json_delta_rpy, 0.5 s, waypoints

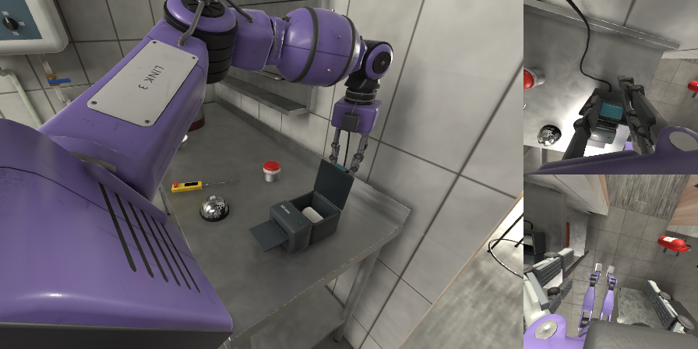R 609 9 325, 0 0 -100, 0 -100 0, 128. L 633 405 175, 0 0 -100, 45 -89 0, 39. Camera 173 75 491, 44 71 -56, 85 -53 0

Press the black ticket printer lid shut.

{"right": {"position": {"x": -0.9, "y": 0.4, "z": 0.6}, "rotation": {"roll": 0.0, "pitch": -0.1, "yaw": 0.0}}, "left": {"position": {"x": -53.7, "y": 0.5, "z": 7.6}, "rotation": {"roll": -0.3, "pitch": -16.4, "yaw": 0.0}, "grip": 0.23}}
